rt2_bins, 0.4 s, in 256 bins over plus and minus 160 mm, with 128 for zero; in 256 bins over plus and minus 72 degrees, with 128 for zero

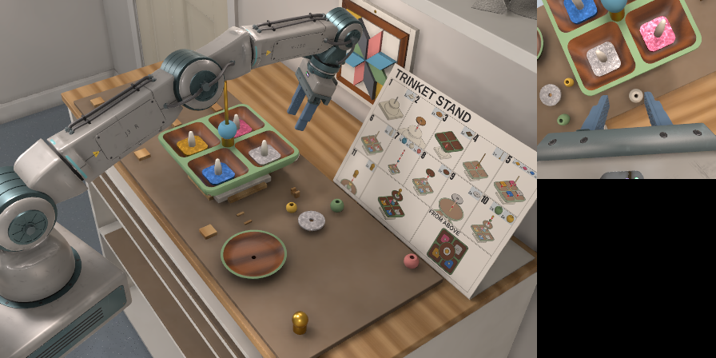R 684 -117 147, -33 23 -92, 59 81 0, 53. Base. Camera -283 -845 995, 58 49 -65, 64 -77 0

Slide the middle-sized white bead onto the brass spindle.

0 142 122 97 128 128 100 132 128 128 128
